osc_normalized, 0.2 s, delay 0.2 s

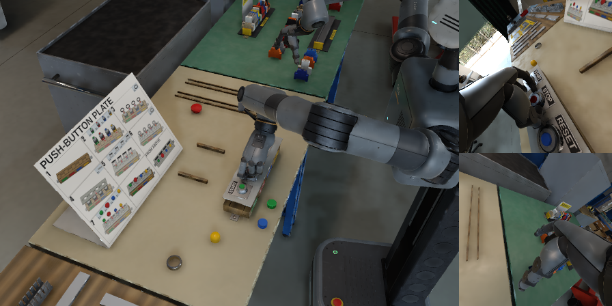R 442 -430 152, 0 0 -100, 58 -82 0, 71, tips 17 -13 122, 29 105 124, 6 44 76, -13 39 71. L 518 102 67, 1 2 -100, -23 -97 -2, 19, tips 18 -21 109, 26 -69 110, 6 -45 63, -14 -42 56. Base. Camera 455 949 991, 10 -70 -71, -99 -15 0

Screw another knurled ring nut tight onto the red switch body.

[0.068, 0.178, -0.106, 0.001, 0.000, -0.065, -0.07, 0.000, 0.037, 0.000, -0.001, -0.043, -0.022, 0.000, 0.000, 0.000, 0.000, 0.000, 0.000, -0.001, -0.004, 0.008, 0.000, 0.000, 0.000, 0.59, 0.006, 0.088, 0.025, 0.006, -0.081, 0.032, 0.000, 0.000, 0.000, 0.000, 0.000, 0.000, 0.000, 0.000, 0.000]
